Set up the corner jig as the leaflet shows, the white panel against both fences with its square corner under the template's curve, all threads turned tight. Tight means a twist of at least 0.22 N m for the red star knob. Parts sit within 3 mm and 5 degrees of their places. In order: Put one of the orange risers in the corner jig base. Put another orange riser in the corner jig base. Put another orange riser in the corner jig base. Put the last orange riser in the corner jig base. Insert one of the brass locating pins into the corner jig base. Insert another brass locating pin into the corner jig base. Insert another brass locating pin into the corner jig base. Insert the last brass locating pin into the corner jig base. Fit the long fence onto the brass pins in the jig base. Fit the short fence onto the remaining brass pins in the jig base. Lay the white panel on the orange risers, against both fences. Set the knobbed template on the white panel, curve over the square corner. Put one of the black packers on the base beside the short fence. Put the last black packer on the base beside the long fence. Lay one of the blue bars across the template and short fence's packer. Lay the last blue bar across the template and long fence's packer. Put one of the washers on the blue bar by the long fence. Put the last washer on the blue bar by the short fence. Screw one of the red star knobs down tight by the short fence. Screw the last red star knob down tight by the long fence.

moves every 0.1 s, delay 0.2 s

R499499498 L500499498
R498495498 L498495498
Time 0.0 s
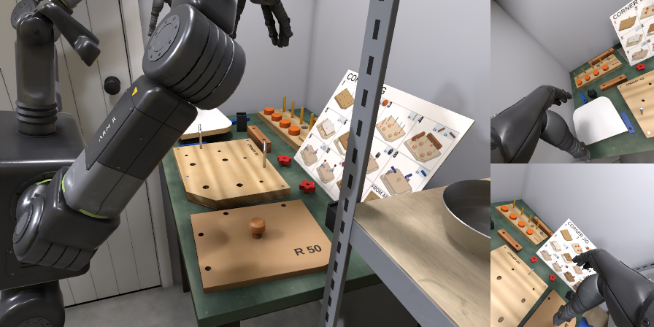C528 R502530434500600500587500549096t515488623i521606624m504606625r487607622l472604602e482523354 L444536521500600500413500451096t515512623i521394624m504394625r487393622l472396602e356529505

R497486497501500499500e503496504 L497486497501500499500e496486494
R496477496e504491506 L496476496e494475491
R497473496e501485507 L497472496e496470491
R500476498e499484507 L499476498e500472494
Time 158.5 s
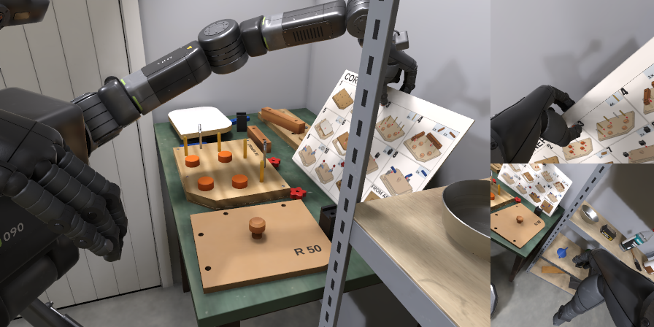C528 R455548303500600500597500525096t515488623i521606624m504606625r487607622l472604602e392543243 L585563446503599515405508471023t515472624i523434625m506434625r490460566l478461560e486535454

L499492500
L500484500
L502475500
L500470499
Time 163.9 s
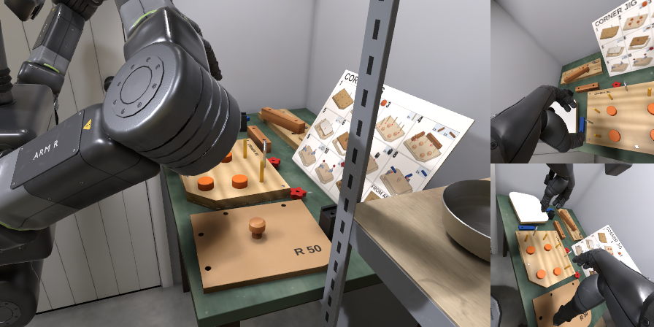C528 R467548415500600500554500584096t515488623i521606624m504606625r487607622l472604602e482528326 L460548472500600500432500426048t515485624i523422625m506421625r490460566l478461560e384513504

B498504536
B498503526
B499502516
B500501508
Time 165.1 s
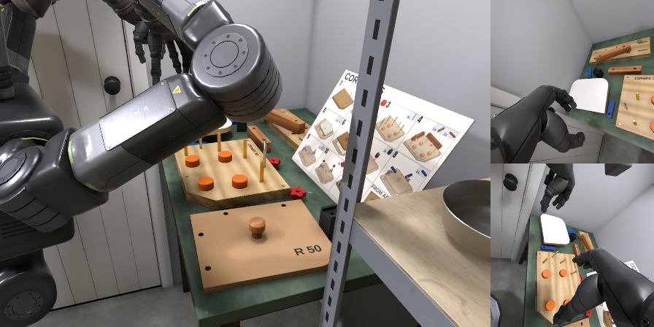C528 R456548442500600500527500596096t515488623i521606624m504606625r487607622l472604602e497528361 L433548494500600500457500410048t515485624i523422625m506421625r490460566l478461560e350513502

B510493575
B510494575
B511494575
B510494571
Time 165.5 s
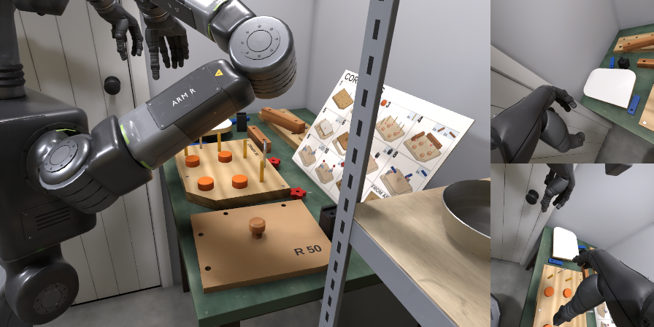C528 R449548458500600500506500600096t515488623i521606624m504606625r487607622l472604602e506528387 L416548503500600500477500403048t515485624i523422625m506421625r490460566l478461560e333513494

B509494565
B508494558
B507495549
B505497538
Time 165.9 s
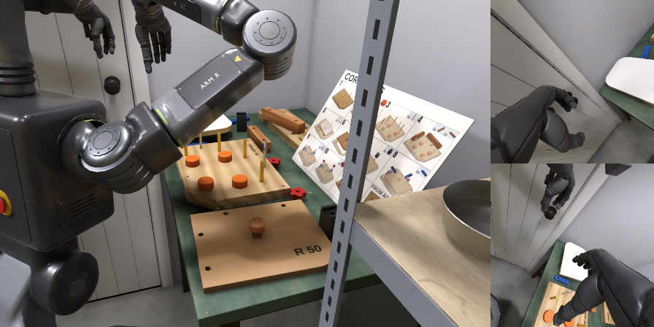C528 R438548472500600499484501599096t515488623i521606624m504606625r487607622l472604602e509528415 L395548509500600500499500400048t515485624i523422625m506421625r490460566l478461560e317513482

B504498527
B502499515
hold
hold
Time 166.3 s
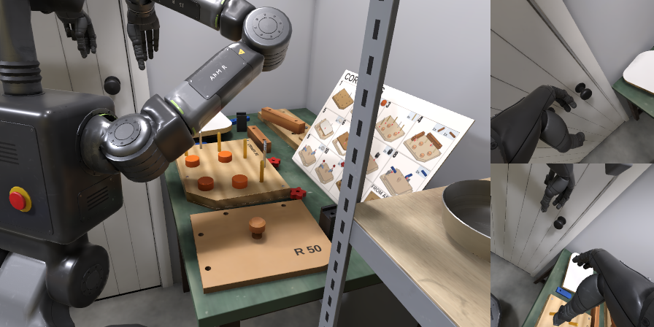C528 R431548479500600500472500596096t515488623i521606624m504606625r487607622l472604602e508528431 L384548510500600500511500401048t515485624i523422625m506421625r490460566l478461560e309513474

hold
hold
hold
hold
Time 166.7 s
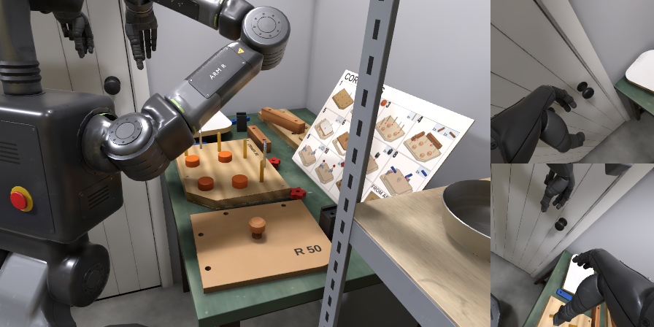C528 R430548479500600500471500596096t515488623i521606624m504606625r487607622l472604602e508528432 L383548510500600500512500401048t515485624i523422625m506421625r490460566l478461560e308513473

hold
Ri501500500r500494501l500499500
Ri502500500m501500500r500467498l502482507
Rm502500500r502439474l505451500
Ri502500500r502446453l507438474
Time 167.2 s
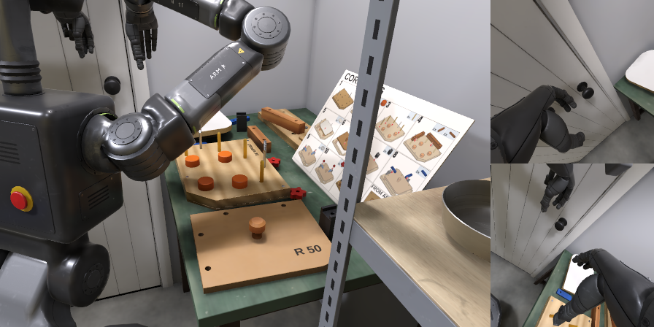C528 R430548479500600500471500596096t515488623i522605624m504606625r487602622l472603603e508528432 L383548510500600500512500401048t515485624i523422625m506421625r490460566l478461560e308513473

Rr504471452l505458454
Rr502495473
Rr500499489l501500481
Rr500500495l501501493
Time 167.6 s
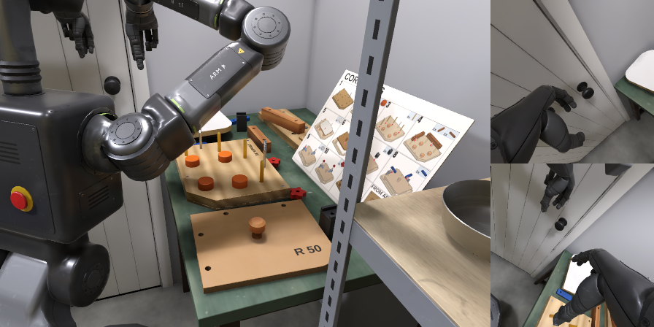C528 R430548479500600500471500596096t515488623i524605624m506606625r490540574l478538571e508528432 L383548510500600500512500401048t515485624i523422625m506421625r490460566l478461560e308513473

R504501502500502499500t500505501i500492501m500495500
R514506509501505499500t500510501i500486501m500489500
R524511516502509498500t500511501i500486500m500488500
R532514522502512497500t500513500i500489500m500488500
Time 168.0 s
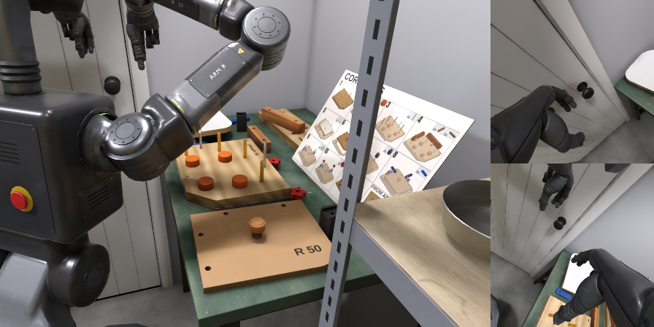C528 R432549480501600500473501596096t515491624i524600625m506603625r490540566l479540560e508528432 L383548510500600500512500401048t515485624i523422625m506421625r490460566l478461560e308513473

R536516525502514496500t500512500i500488500m500488500
R538518527502515495500t500512500i500494500m500488500
R540519528503515495500t500506500i500495500m500495500
R540518528503515495500t500504500m500495500
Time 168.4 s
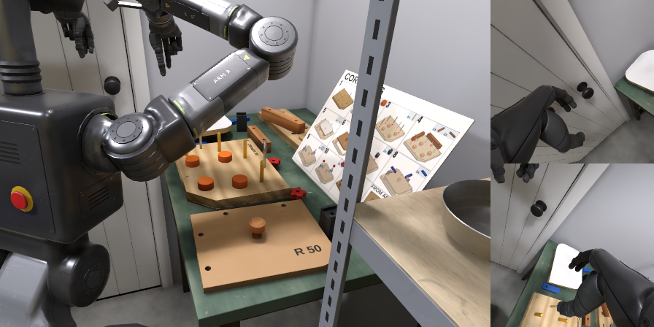C528 R446556490505600502491499600063t515507624i524583625m506587625r490540566l479540560e512533430 L383548510500600500512500401048t515485624i523422625m506421625r490460566l478461560e308513473

R540518528503515496500m500499500e505508498
R539518528503515496500t500509499i499495499m500495499r500500498l500500498
R539518528503516495500t499500500i500499500m501500500r499500500l500499500
R539518528502515495500t499500500i500501500m501499500r500500501
